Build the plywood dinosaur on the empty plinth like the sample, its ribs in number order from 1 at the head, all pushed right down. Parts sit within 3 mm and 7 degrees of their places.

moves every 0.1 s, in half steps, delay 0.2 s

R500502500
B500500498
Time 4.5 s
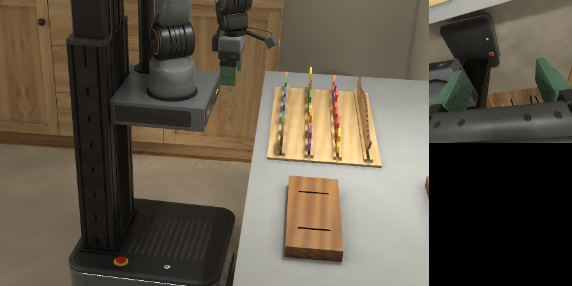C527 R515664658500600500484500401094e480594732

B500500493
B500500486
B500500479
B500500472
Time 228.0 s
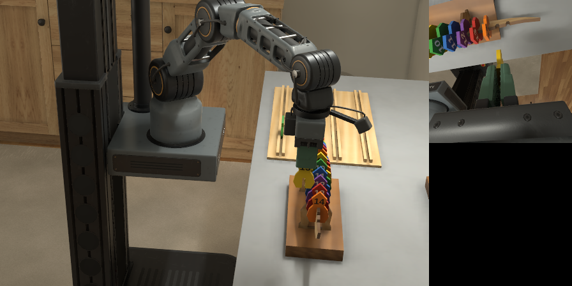C527 R550667550499600500487500401006e508617623

R541556495
R530554498
R514550499
R503540500
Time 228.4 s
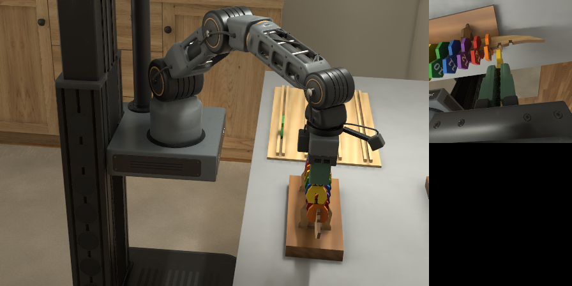C527 R557677549499600501488500401006e512622620

R500536500
R500534500
R500532500
R500528500
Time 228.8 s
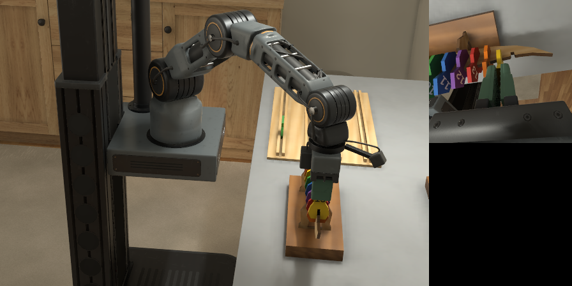C527 R558685549499600500488500401006e513624619

R498524501
hold
R500506500
R500502500
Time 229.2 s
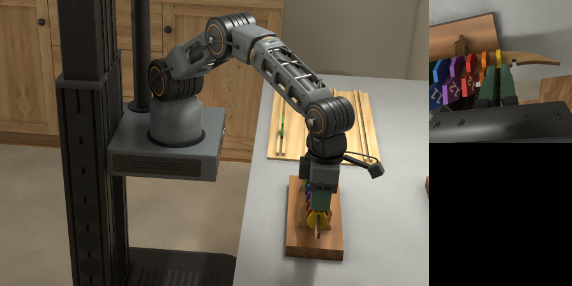C527 R558690549499600500488500401006e514625619

hold
R500502500500500500510
R500502500500500500504
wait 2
R500500500
R500486500
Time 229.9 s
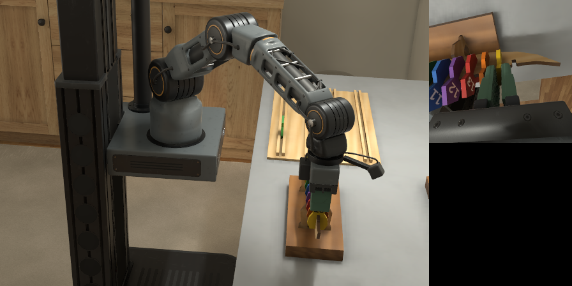C527 R558690549499600500488500401009e514625619

R500468503
R499444513500504500500
R500430530500508500500
R498444561500518500500
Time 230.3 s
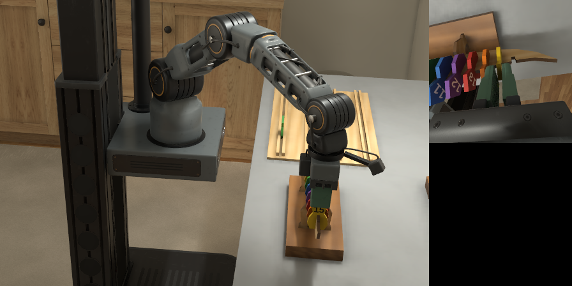C527 R558687549499600500488500401009e513624619

R495466588500526500517
R495480595500530500500
R496486590500530500500
R497492587501532502500
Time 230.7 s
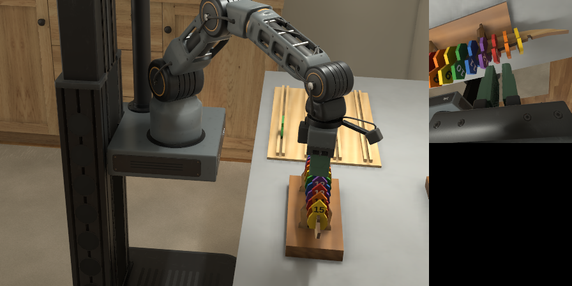C527 R557674564499600500473500404009e508609633

R495496588501532502500
R494500594502528499500
R496502600502526499500
R498502588500526500500
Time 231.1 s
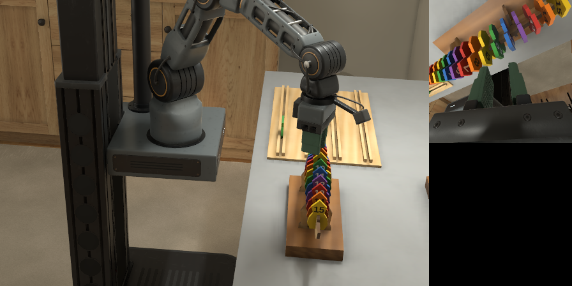C527 R556672583499600500451499413026e502601647

R497506574500524500500
R496510572502524499500
R496514580503526500500
R497520581501528502500
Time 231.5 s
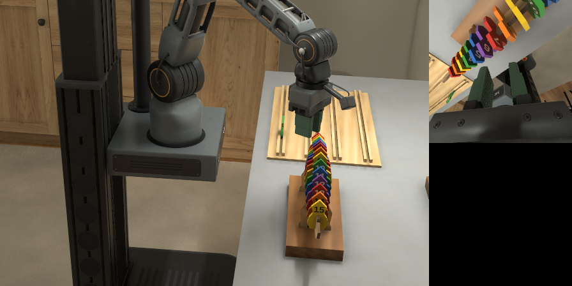C527 R556673600500600499438499422026e498597655

R497524581500530500500
R496530590500530500500
R496532597502530499500
R496536600502532499500
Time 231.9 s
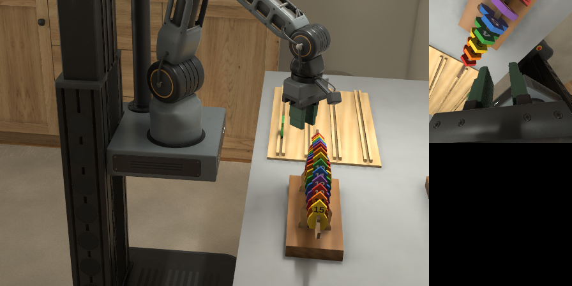C527 R555676617499600500422499437026e492594663

R494536601502532499500
R496538602501532502500
R497538604501534502500
R497538601502534499500
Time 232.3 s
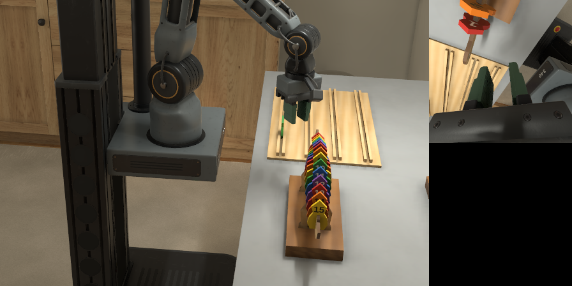C527 R554683638500600500410500456026e487593669

R497536601502534499500
R497536601502534499500
R497538601502532499500
R496538600502532499500
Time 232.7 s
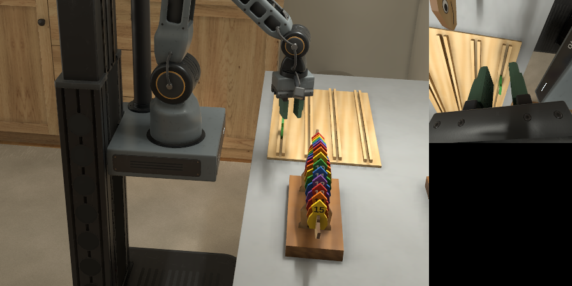C527 R553691661500600500402500481026e485593671

R497534594503530500500
R498526571503524500500
R500518544500516500500
R501510522
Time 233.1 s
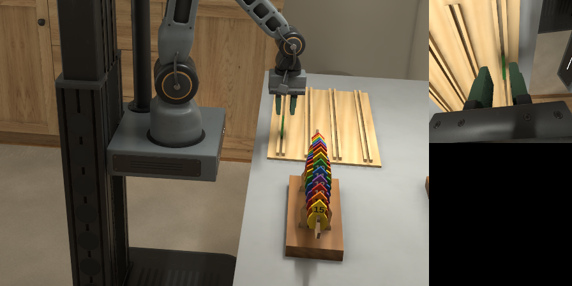C527 R552699684500600500400500507026e490593674

hold
R501502502503500500500
hold
hold
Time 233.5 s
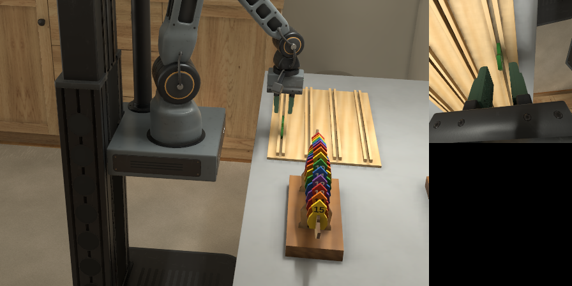C527 R552700688500600499401500512026e492594675

R502510499500500500489
R502520499
R500530500
R500536500
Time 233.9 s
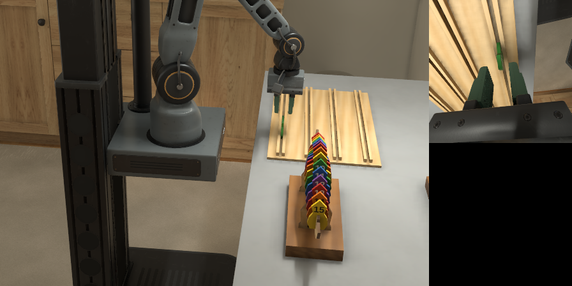C527 R552701688500600500401500512026e492594675

R500532500
R500524500
R500514500
hold
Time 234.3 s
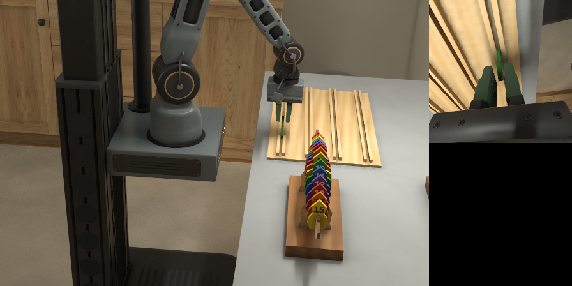C527 R552707688500600500401500512015e498595676

hold
R500502500500500500485
hold
hold
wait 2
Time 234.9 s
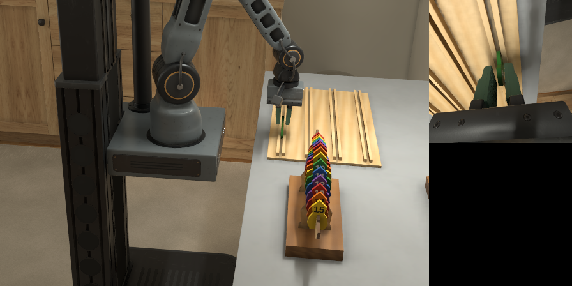C527 R552709688500600500401500512015e499595676

hold
R500498500
R500486500
R499468496500498500500
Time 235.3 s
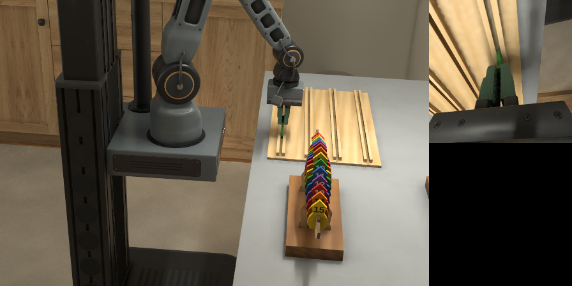C527 R552709688500600500401499512006e499595676

R498448474500490500500
R499434448500482500500
R500434428500476500500
R499438417500472500500
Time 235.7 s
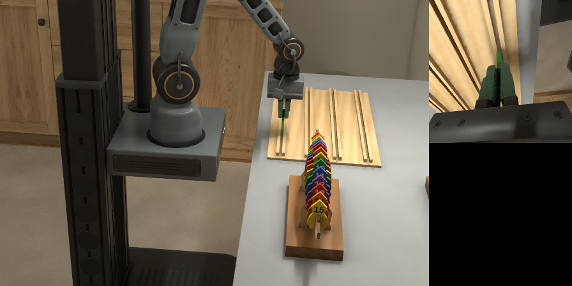C527 R552700684500600501400500507006e489593674

R498442410498470501500
R497444408498470501500
R498444410497472500500
R497448415497474500500
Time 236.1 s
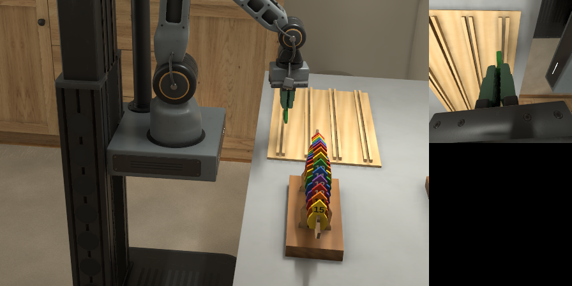C527 R552688669500600501401500489006e481593672

R500458428498474501500
R500470438498474501500
R499472431500472500500
R499470414500472500500
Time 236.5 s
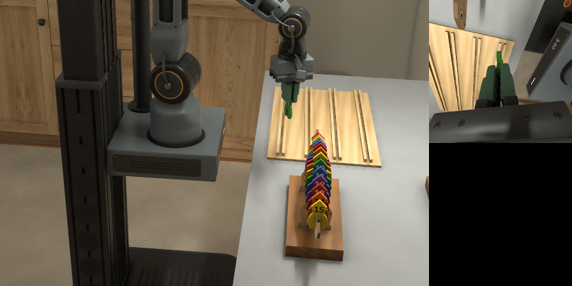C527 R551675650500600501406500467006e478593673

R500470401498472501500
R499470397498470501500
R498470395498470501500
R499470397497472500500
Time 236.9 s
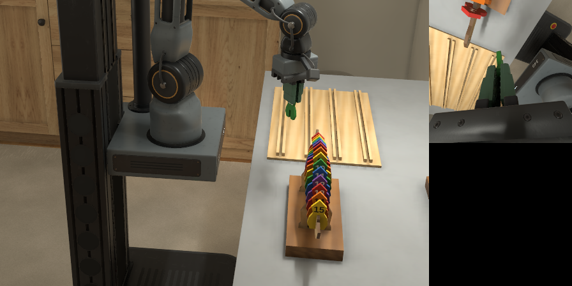C527 R551669634500600501413500450006e481593672

R498474400499472498500
R498476400500470500500
R499484397498468501500
R498492395497468500500
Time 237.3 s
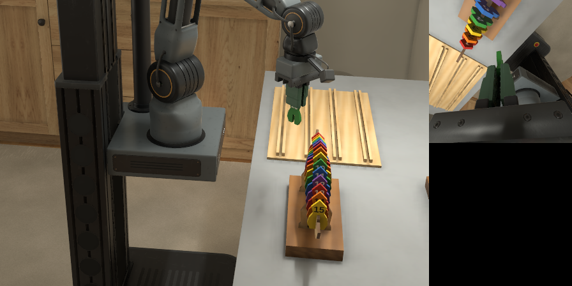C527 R550662612500600501426500432006e488593665

R499498394497468500500
R500502391500468500500
R498510392500470500500
R499516394497468500500
